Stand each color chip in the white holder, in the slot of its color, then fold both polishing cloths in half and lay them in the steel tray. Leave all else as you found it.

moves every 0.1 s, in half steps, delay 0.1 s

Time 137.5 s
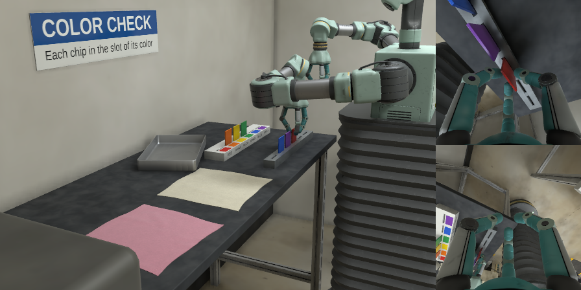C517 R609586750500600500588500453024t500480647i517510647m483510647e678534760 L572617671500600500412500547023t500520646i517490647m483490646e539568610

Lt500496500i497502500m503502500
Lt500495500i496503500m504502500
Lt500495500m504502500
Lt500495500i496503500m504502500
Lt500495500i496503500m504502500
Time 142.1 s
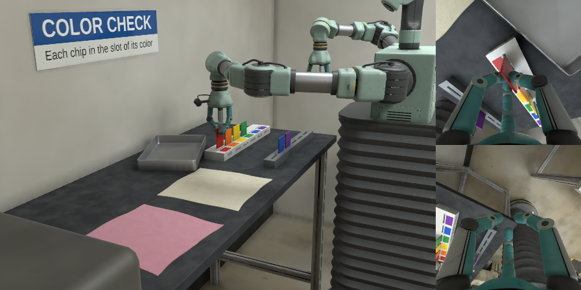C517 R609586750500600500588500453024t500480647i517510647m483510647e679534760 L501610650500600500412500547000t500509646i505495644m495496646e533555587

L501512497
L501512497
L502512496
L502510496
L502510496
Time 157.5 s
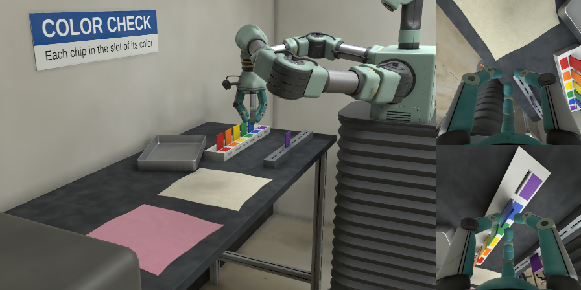C517 R535606708501600500589500454024t500480647i517510646m483510646e603539726 L526586595500600500412500547023t500520647i517490646m483490647e546544530

R563488393500502500500
R568502385
R567510381
R570510381
R569510380e477518477
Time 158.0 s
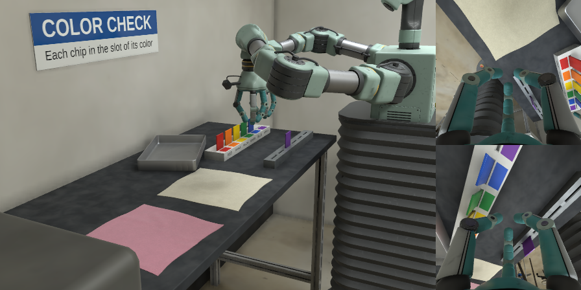C517 R547605686500600501589500454024t500480647i517510646m483510646e604536726 L526586595500600500412500547023t500520647i517490646m483490647e546545530

R568510382e473520470
R568510385e471516464
R561508397e472510461
R553506414
R539504436
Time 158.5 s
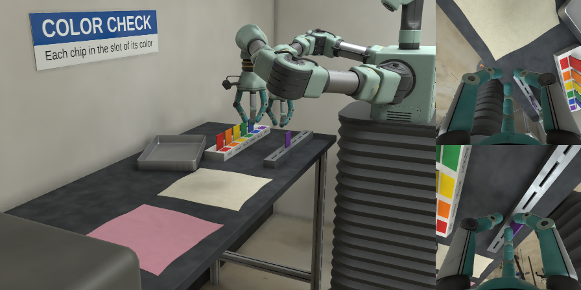C517 R560607663500600500589500454024t500480647i517510646m483510646e599539719 L526586595500600500412500547023t500520647i517490646m483490647e546545530

R527502458
R516502477500502500500
hold
hold
hold
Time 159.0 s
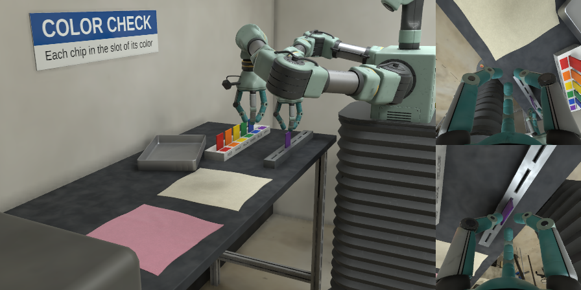C517 R564608655500600500588500453024t500480647i517510646m483510646e597539716 L526586595500600500412500547023t500520647i517490646m483490647e546545530

hold
R502504503
R502514503
R502530506
R502540506
R502540506
R502532503
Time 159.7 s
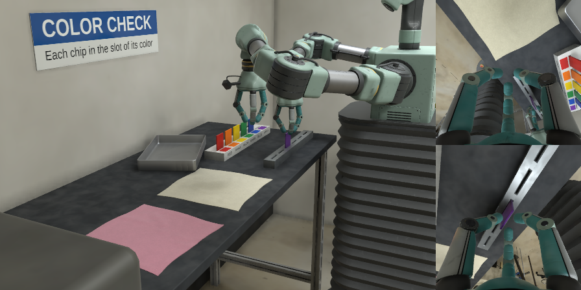C517 R564613656501600500588500453024t500480647i517510646m483510646e596543717 L526586595500600500412500547023t500520647i517490646m483490647e546545530

R503518501
hold
hold
Rt500505500i497498500m503498500
Ri496498500
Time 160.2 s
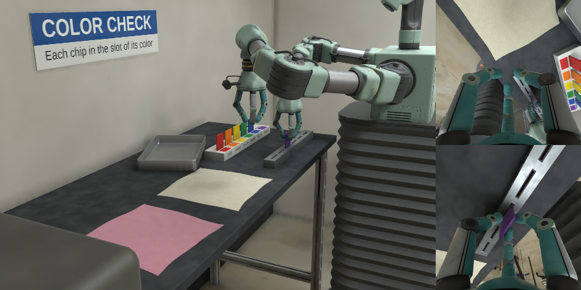C517 R564617656501600500588500453024t500480647i517510646m483510646e596545717 L526586595500600500412500547023t500520647i517490646m483490647e546545530

Rt500505500i496498500m504498500
Rt500505500i496498500m504498500
Rt500505500i496498500m504498500
Rt500505500i496498500m504498500
Rt500506500i496497500m504497500
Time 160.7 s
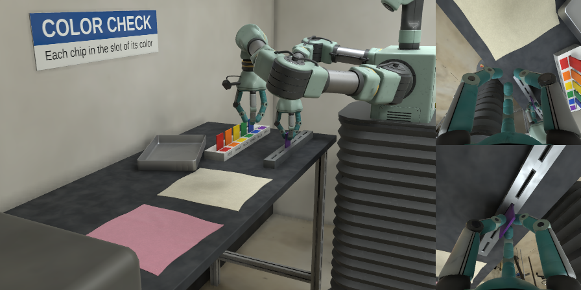C517 R564617656501600500588500453010t500488647i511507647m488507646e596545717 L526586595500600500412500547023t500520647i517490646m483490647e546545530

Rt500500499i500499500m504497500
Rt500500499m505497500
Rm505496499
Rt500503499i498498499m502498499
Rt500515492i483490489m515490489
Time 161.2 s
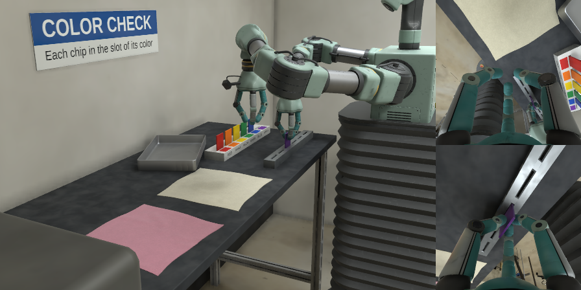C517 R564617656501600500588500453007t500488647i511506647m492505647e596545717 L526586595500600500412500547023t500520647i517490646m483490647e546545530

Rt500526483i470483475m528483475
Rt500533476i465479466m534479464
Rt500531477i468480469m533479466
Ri468480467
Rm533479465
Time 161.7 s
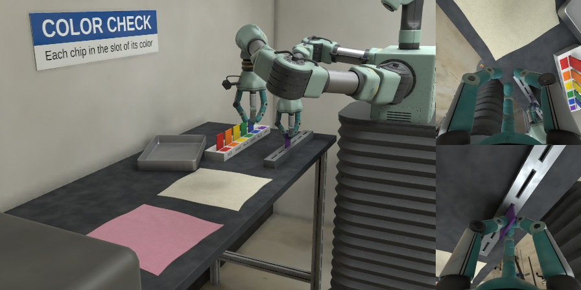C517 R564617656500600500588500453000t500491645i505505644m495505645e596545717 L526586595500600500412500547023t500520647i517490646m483490647e546545530

R503488501
R504474502t500529478
R502446503
R501426512
R493420541
R485430578
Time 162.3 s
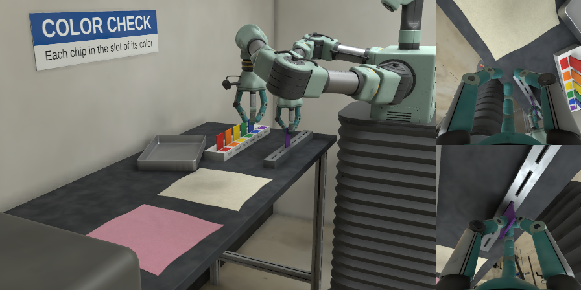C517 R564608657500600500588500453000t500492645i505505644m495505645e598538718 L526586595500600500412500547023t500520647i517490646m483490647e546545530

R476456612
R472478631
R470494638
R468500639
R468500639500500500500
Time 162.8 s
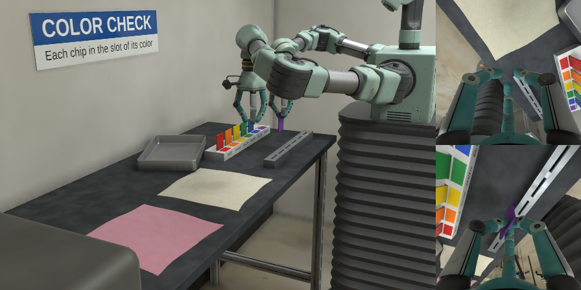C517 R558602680501600500588499453000t500492645i505505644m495505645e608535730 L526586595500600500412500547023t500520647i517490646m483490647e546545530

R468500639
R469500641
R468502639
R468506632
R468512618
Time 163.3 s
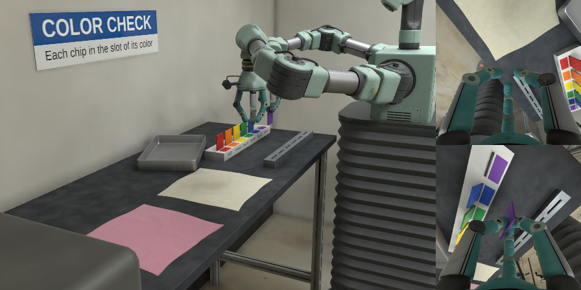C517 R551602708501600500588499453000t500492645i505505644m495505645e615536738 L526586595500600500412500547023t500520647i517490646m483490647e546545530

R466520593
R465526567
R468528543
R475524524
R487514513
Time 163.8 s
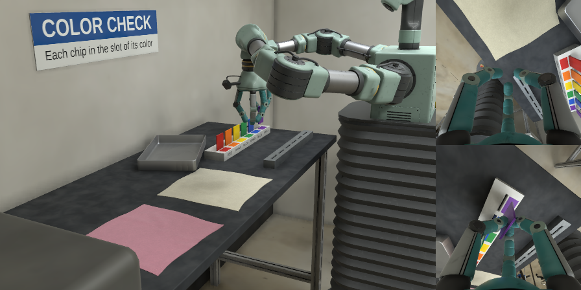C517 R543607725501600500588499453000t500492645i505505644m495505645e612540736 L526586595500600500412500547023t500520647i517490646m483490647e546545530

R496506505
hold
hold
hold
R502498499
R500502500500498500500
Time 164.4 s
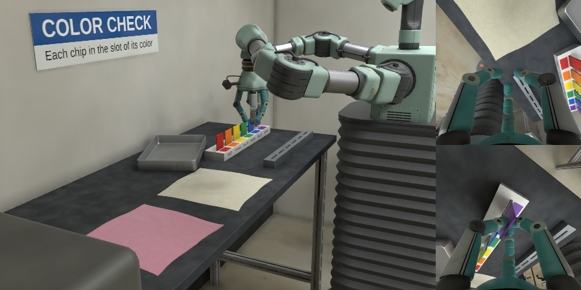C517 R542609726501600500588499453000t500492645i505505644m495505645e611541736 L526586595500600500412500547023t500520647i517490646m483490647e546545530

R500504500498496501500
R501508502
R503510501
R503510501500500500500
R504510499
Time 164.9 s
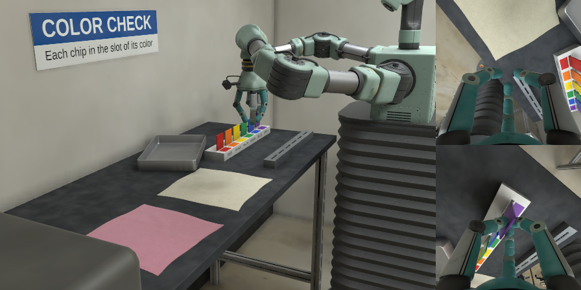C517 R541611726500600500589499454000t500492645i505505644m495505645e611543736 L526586595500600500412500547023t500520647i517490646m483490647e546545530

R503510501
R503512501
R503512501
R504512499
R504510499
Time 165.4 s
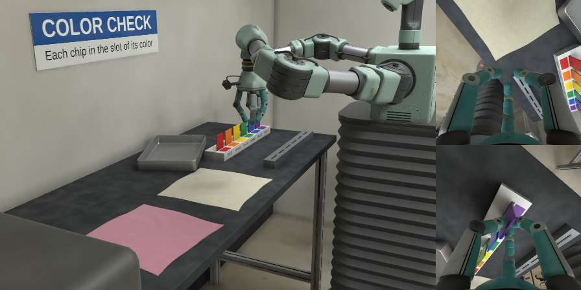C517 R541613726501600500589499454000t500492645i505505644m495505645e610544736 L526586595500600500412500547023t500520647i517490646m483490647e546545530

R504510499
R503510501
R503508501
hold
hold
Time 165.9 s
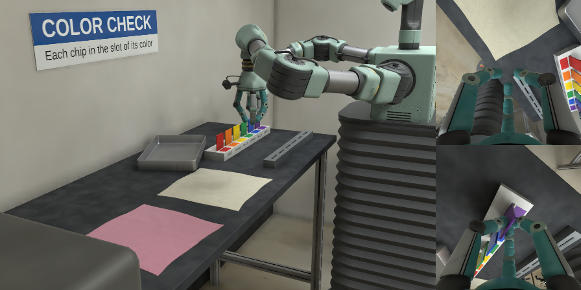C517 R541616726501600500589499454000t500492645i505505644m495505645e610546736 L526586595500600500412500547023t500520647i517490646m483490647e546545530

hold
Rt500523485i474483477m526483476
Rt500508496i490494494m510493494
Rt500499500i501500500m499500500
Rt500498500i502501500m499501500
Rt500498499i502501499m498501499
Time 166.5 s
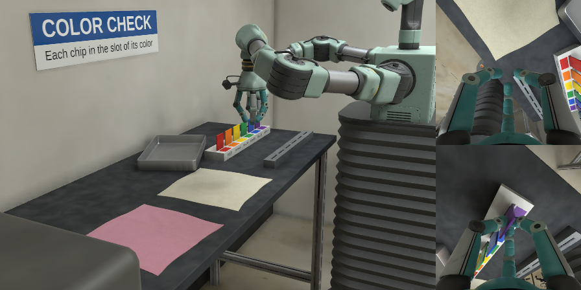C517 R541616726501600500589499454003t500489646i507506645m494506646e610546736 L526586595500600500412500547023t500520647i517490646m483490647e546545530

Rt500498499i502501499m498501499
Ri501501500
hold
Ri502501501m497501501 Lt500504500i503498500m496498500
R504488499t500499501i503500501m496501501 L503498508500496500500t500507500i506496500m494496500
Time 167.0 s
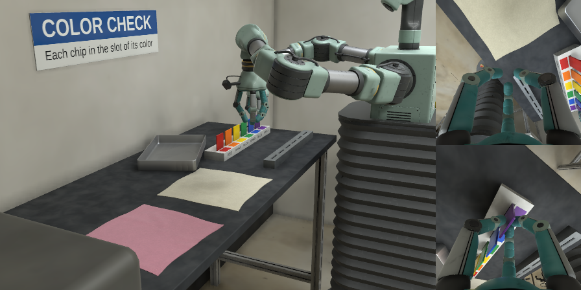C517 R541616726501600500589499454008t500487645i509507645m491507645e610546736 L526586595500600500412500547025t500520647i518490646m482490647e546545530

R504476502t500498501i504500501m496501501 L502500518500490500500m494497500
R504450502500502500500i504500501m497500501 L504502531500484500500t500504500
R503432508499506503500t500495501i506503502m494502501 L504504543500478500500
R501428523499518506500t500488500i511506501m489506500 L505506557501470502500
R500440543499530510500t500489500m490506500 L505508569501462502500
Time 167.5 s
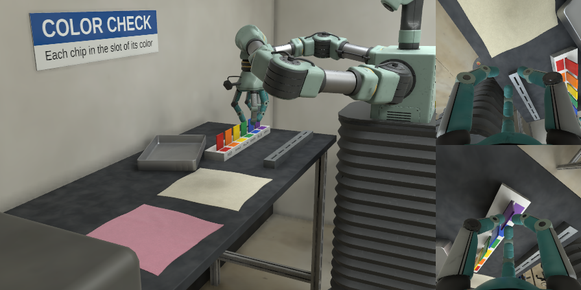C517 R541607727499600500587500452022t500480647i516510647m484510646e612540736 L526587601500600500407500537038t500527647i523486646m477487647e543545535

R498462559499540513500m493504500 L505510579500456500500
R497480564500544514500 L505510583500454500500
R496492565498546516500 L505510586500452500500
R496498563498546516500 L506512585501452502500
R496498563498546516500 L505510583501452502500
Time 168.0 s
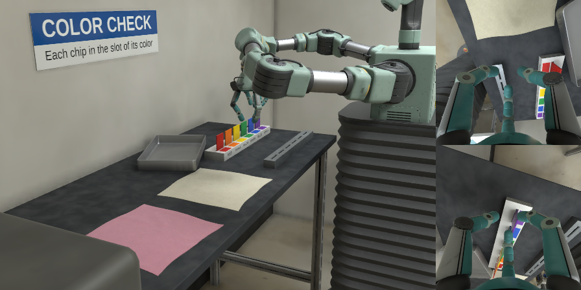C517 R539602739490599500569507428037t500473646i523513647m477514646e616540740 L526589618500600500400500505038t500527647i523486646m477487647e536548550

R496498563500544514500 L507512582500452500500
R496498563500544514500 L504510582500452500500
R496498563498546516500 L505512583500452500500
R496500563498546516500 L503512584501454502500
R496498563498546516500 L505512583501454502500
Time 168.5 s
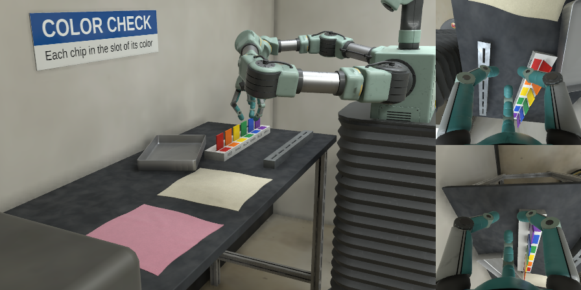C517 R538603752480598504541512410037t500473646i523513647m477514646e620543744 L527592635500600500404500471038t500527647i523486646m477487647e533551567

R495498561500546514500 L504512582501454502500
R495498561500546514500 L504510582500452500500
R496500558499544513500 L504510582500452500500
R496498558500544514500 L504512582500452500500
R496498551499540513500 L504512582501454502500
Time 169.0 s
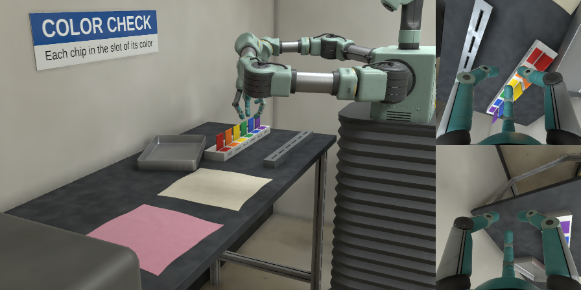C517 R536603765473596511509514401037t500473646i523513647m477514646e621546745 L527595652500600499419500441038t500527647i523486646m477487647e532554584

R497498545499534513500 L504512582501454502500
R498498530498524508500 L504510582501454502500e516502585
R499498520502516506500 L506512580503452501500e518498582
R501496509 L504510582501452502500
R501496502501504502500 L505512579501452502500
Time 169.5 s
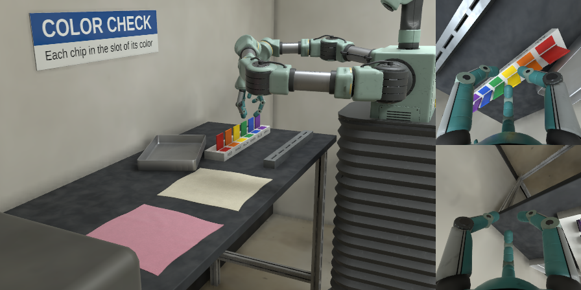C517 R535603773470594515491513401037t500473646i523513647m477514646e621547745 L527598669500600499443500418038t500527647i523486646m477487647e535554601

L503510580501452502500
L503510580501454502500e536500589
L503512580502454499500e540496589
L503510577502456499500
L504508567501460502500
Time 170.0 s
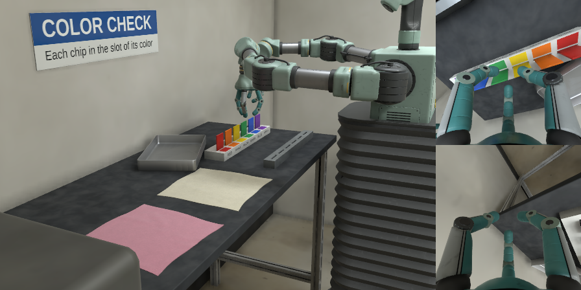C517 R535603773470594515490513401037t500473646i523513647m477514646e621547745 L528601686501600499473499404038t500527647i523486646m477487647e542554618

L505508554501466502500
L502506539501474502500
L502502528501482502500
L502500513501490502500
hold
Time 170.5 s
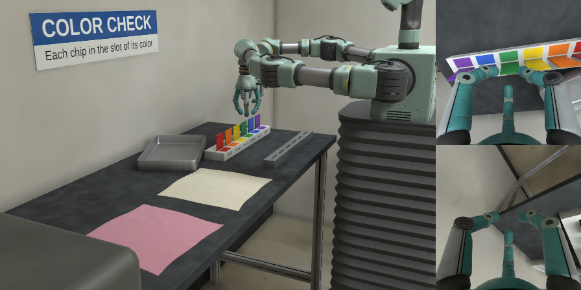C517 R535603773470594515490513401037t500473646i523513647m477514646e621547745 L528602695500600499491499400038t500527647i523486646m477487647e549554629

L502498499
hold
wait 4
R503496493 L502496492
hold
hold
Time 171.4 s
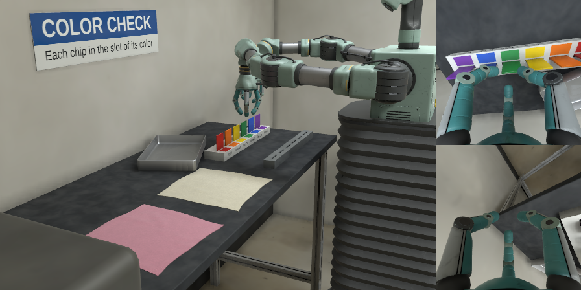C517 R535603773470594515490513401037t500473646i523513647m477514646e621547745 L528602696500600500492499400038t500527647i523486646m477487647e549554628

L503498493
hold
hold
hold
B500501500
B501506500
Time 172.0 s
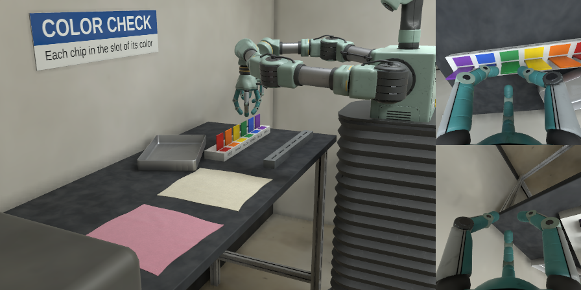C517 R535603773470594515490513401037t500473646i523513647m477514646e621547745 L528602695500600500492500400038t500527647i523486646m477487647e548554628

B504515500
B506525500
B509535500
B511544500
B513552500
